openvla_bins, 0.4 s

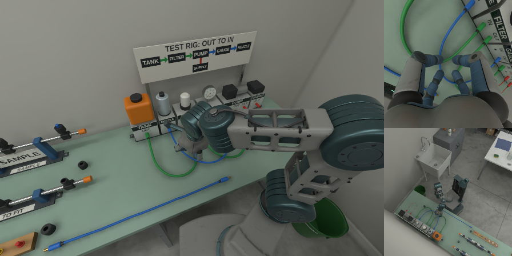R 0 69 638, -7 35 94, 92 -34 19, 35, tips 0 -27 158, 27 0 157, 0 27 157, -27 0 157. Base. Head -4 47. Camera 635, 0 -68 -73

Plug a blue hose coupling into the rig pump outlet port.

168 169 101 122 202 176 63 128 127 128 129 128 128 128 129 128 126 128 128 128 128 128 128 128
